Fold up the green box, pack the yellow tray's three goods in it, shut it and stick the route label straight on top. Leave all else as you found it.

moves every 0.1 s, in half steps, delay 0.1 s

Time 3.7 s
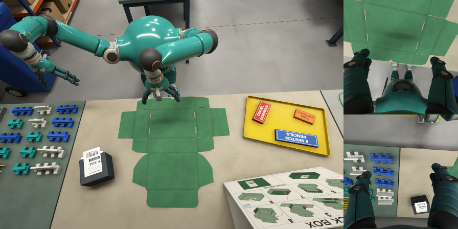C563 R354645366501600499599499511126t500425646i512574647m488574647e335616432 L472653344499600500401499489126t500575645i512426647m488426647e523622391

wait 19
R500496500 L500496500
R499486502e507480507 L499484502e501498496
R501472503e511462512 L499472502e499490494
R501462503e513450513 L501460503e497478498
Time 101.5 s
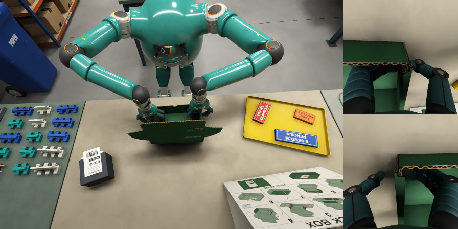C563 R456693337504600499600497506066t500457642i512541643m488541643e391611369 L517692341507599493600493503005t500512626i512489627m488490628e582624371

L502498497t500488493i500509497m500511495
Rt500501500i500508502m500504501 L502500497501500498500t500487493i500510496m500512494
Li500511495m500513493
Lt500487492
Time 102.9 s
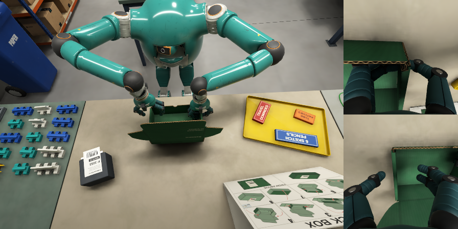C563 R461670335512599498599488506066t500458642i512542643m488542643e389602373 L517692341507600493600493503004t500511628i512489629m488489630e582624372

R551476474494498462500
R551476474494500462500
R551478474495500461500
R554480474495498461500
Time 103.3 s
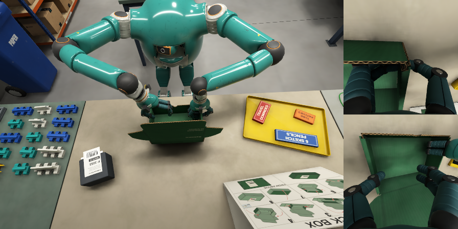C563 R473664329539592494592462508066t500458642i512541643m488541643e387606373 L517692341507600493600493503004t500511628i512489629m488489630e582624372

R560482475494498462500e501530491
R566486477494498462500e508532488
R578494480496496463500e521542480
R589500483496496463500e531554475
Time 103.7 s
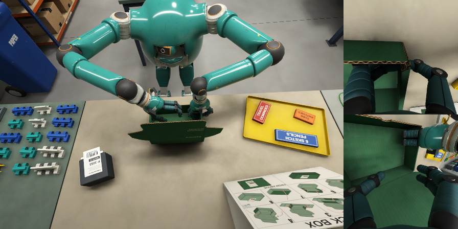C563 R486660324563577492578438511066t500458642i512541643m488541643e387613370 L517692341507600493600493503004t500511628i512489629m488489630e582624372

R599506485496496463500e542560473
R604508486496496463500e551564474
R605514487497494464500e559574477
R601512486497494464500e567580480
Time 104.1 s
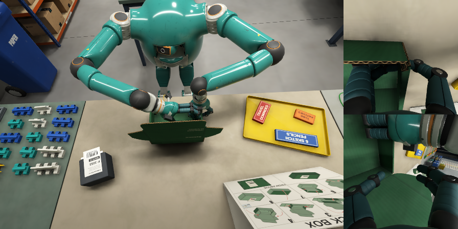C563 R508660320582557493558420516066t500458642i512541643m488541643e396625365 L517692341507600493600493503004t500511628i512489629m488489630e582624372

R569508491497498476500
hold
R503498499499500497500
hold
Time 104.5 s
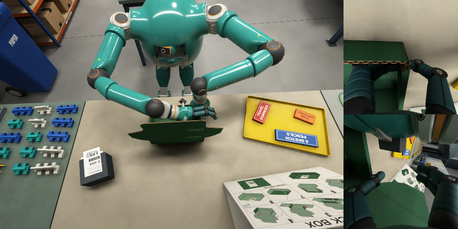C563 R523661319590543494543412519066t500458642i512541643m488541643e406636362 L517692341507600493600493503004t500511628i512489629m488489630e582624372

R500502500500500500500
R500502500
R500512500 Lt500490494i500509496m500511494
R502526501 Lt500491495i500507497m500510495
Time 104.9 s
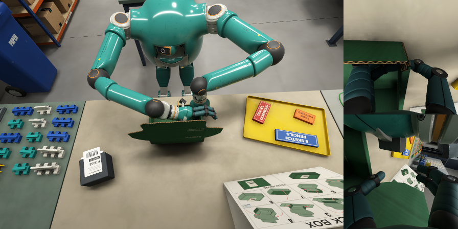C563 R523661319590542494543411519066t500458642i512541643m488541643e406637362 L517692341507600493600493503004t500511628i512489629m488489630e582624372

R500530500 L500504500t500492496m500509496
R498524499 Lt500493496i500506498m500508496
R497520498 L500506500i500505498
R496526499t500498500 L500508500t500494497
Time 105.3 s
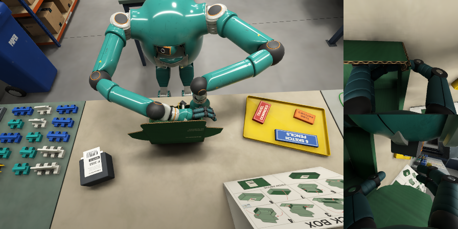C563 R523666319590542494543411519064t500460642i512541643m488541643e406640362 L517692341507599493600493503005t500511628i512489629m488489630e582624372

R496530499 L500510500m500507496
R497532501t500491501 L500510500
R497536501t500487502 L500512500t500494498i500504499
R497540501t500482503 L500514500
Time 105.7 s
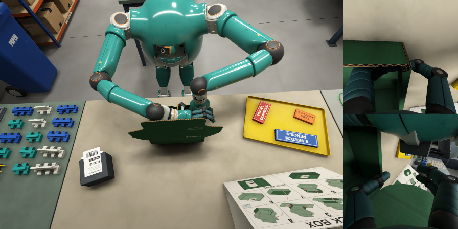C563 R522668318591542493542412519054t500470639i512541643m488541643e406642363 L517692341507599493600493503005t500511628i512489629m488490630e582624372

R499538502t500478503
R501534503t500473504 Lt500495499m500507497
Rt500469504
R501532503t500466503
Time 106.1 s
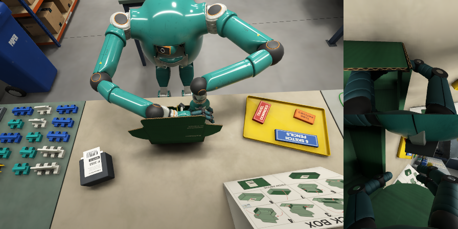C563 R521670318591542493542412520050t500474638i512541643m488541643e405643363 L517693341507599493600493503005t500511628i512489630m488489630e582624371

Rt500463502 L502502497500500500500
Rt500460501
Rt500457501
Rt500456500
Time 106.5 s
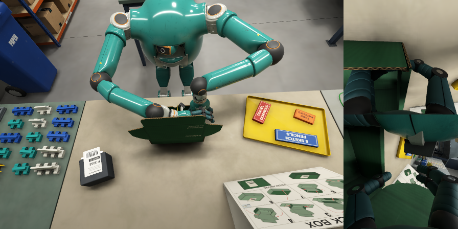C563 R521669318591542493542411520053t500471639i512541643m488541643e405643363 L517693341507599492600493503005t500511628i512489630m488489630e582624372

Rt500454498 L501502496
Rt500453497
Rt500453497
hold
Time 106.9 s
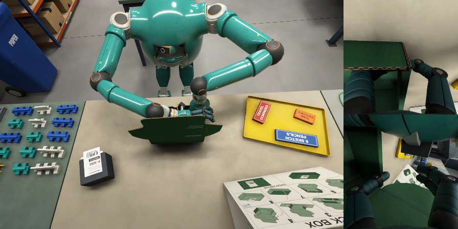C563 R521668319591541493542411520056t500468640i512541643m488541643e405643363 L517692341507599492600493503005t500511628i512489630m488489631e582624372

hold
Rt500485499i500492490m500492490 Lt500497499i500503499m500504498
Rt500501492i500488488m500488488 Lt500499500i500501500m500501500
Rt500503491i500489490m500489490 Lt500501500i500499500m500499500
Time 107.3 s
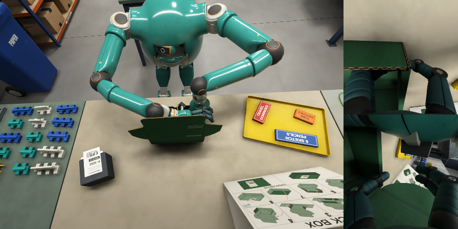C563 R521669318591542493542412520048t500471638i512536638m488536638e405643363 L517692341507599492600493503005t500511628i512489630m488489631e582624371

Rt500497495i500490496m500490496 Lt500503500i500497500m500497500
Rt500494500i500491499m500491499 Lt500504500i500496500m500496500
Rt500495502i500494499m500494499 Lt500507501i500493500m500492500
Rt500500503i500499499m500499499 Lt500510501i500491500m500490500
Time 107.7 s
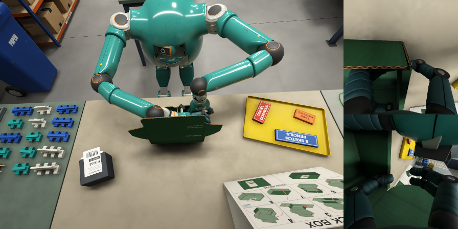C563 R521672318590543494543412519029t500477626i512524631m488524631e405645363 L517693340507599492600493503012t500515629i512486630m488486631e582624371

Rt500503502i500500499m500500499
Rt500506500i500498498m500497498 Li500495500
Rt500508498i500494497m500493497
Rt500507497i500494497
